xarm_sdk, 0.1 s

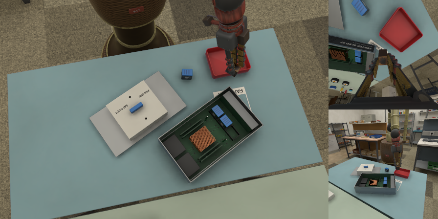R 572 257 148, 30 22 -93, -61 79 -2, 27. Camera 873 -80 914, -27 8 -96, 28 96 1
arm.set_servo_cartesian([572.3, 257.0, 148.3, -179.0, 21.8, -141.8])
arm.set_gripper_position(172)

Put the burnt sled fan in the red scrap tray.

arm.set_servo_cartesian([527.4, 267.9, 130.2, -179.4, 21.5, -137.4])
arm.set_gripper_position(8)
